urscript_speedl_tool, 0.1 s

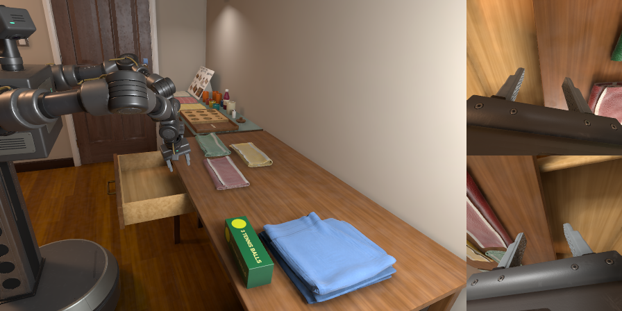R -197 521 1033, 9 92 37, -88 24 -40, 66. L -259 515 1224, 4 100 7, 99 -4 9, 67. Base. Camera 1353, 2 41 91, 100 -6 0

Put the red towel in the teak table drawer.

speedl(in_tool([0.092, -0.068, 0.004, -0.42, 0.50, 0.06]), a=5) # right
rq_move(103) # right
speedl(in_tool([-0.055, 0.028, 0.014, 0.06, -0.06, -0.57]), a=5) # left
rq_move(100) # left
set_base([0.000, 0.000, 0.00])
